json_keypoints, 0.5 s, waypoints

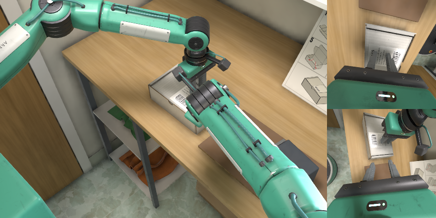R 608 -109 182, 48 43 -76, 86 -7 50, 40. L 703 -1 91, -1 0 -100, -100 8 1, 28. Base. Camera 122 -513 909, 42 50 -76, 69 -72 -9
{"right": {"points": [550.7, -160.7, 273.7, 581.8, -106.5, 166.9, 633.8, -110.7, 196.9]}, "left": {"points": [704.0, -0.5, 211.5, 678.6, 1.2, 91.7, 726.7, -2.8, 91.2]}, "base": [0.0, 0.0, 0.000]}

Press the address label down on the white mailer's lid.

{"right": {"points": [556.2, -170.8, 277.9, 584.1, -116.1, 170.5, 636.9, -120.3, 199.0]}, "left": {"points": [700.4, -0.1, 204.2, 675.5, 1.2, 84.3, 723.6, -2.8, 84.0]}, "base": [0.0, 0.1, 0.000]}
